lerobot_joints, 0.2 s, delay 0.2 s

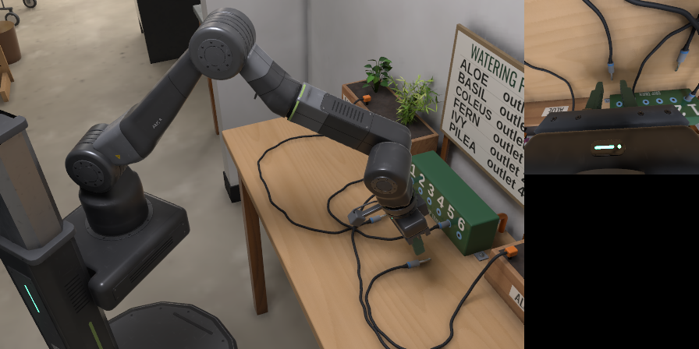R joints 71 54 59 13 50 -37, 261 -665 77, 26 -23 -94, 65 76 0, 30. Torso joints 459. Base. Camera -540 -871 905, 63 46 -62, 54 -84 -7
{"j1.pos": 71.0, "j2.pos": 54.5, "j3.pos": 58.9, "j4.pos": 13.0, "j5.pos": 49.7, "j6.pos": -37.1, "grip.pos": 28, "t1.pos": 459.0, "forward.pos": 0.0, "left.pos": 0.0, "turn_left.pos": 0.0}

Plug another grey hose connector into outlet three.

{"j1.pos": 70.9, "j2.pos": 54.9, "j3.pos": 59.1, "j4.pos": 12.8, "j5.pos": 49.0, "j6.pos": -36.5, "grip.pos": 28, "t1.pos": 459.0, "forward.pos": 0.0, "left.pos": 0.0, "turn_left.pos": 0.0}
